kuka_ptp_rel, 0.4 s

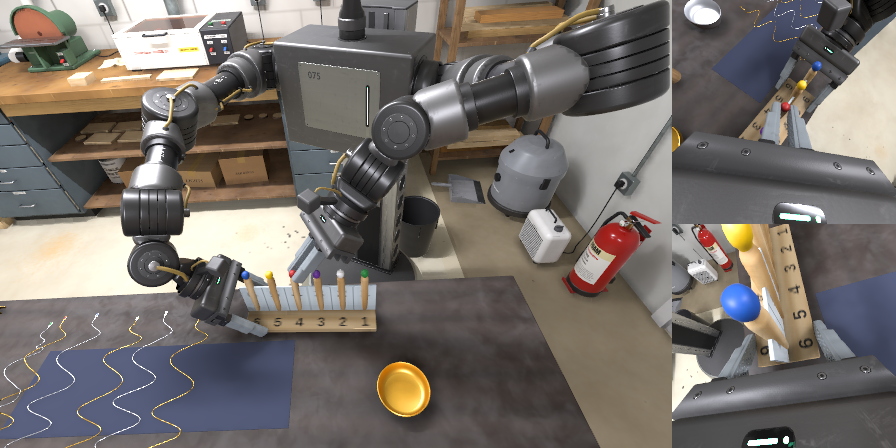R joints 95 -3 -115 45 -41 60 -133, 608 74 17, -32 63 -70, 89 45 -1, 79. L joints -56 143 59 123 -38 -15 136, 568 142 121, 55 -40 -73, -60 -80 -1, 11. Torso joints 644. Base. Camera 839 384 558, -63 -37 -69, -46 88 -6

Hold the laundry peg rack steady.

R: PTP_REL {A1 0.03, A2 0.04, A3 0.06, A4 0.11, A5 -0.04, A6 -0.08, A7 0.02}
R: GRIP(69.5)
L: PTP_REL {A1 0.14, A2 0.37, A3 -0.07, A4 -0.10, A5 -0.30, A6 -0.05, A7 0.16}
L: GRIP(28.3)
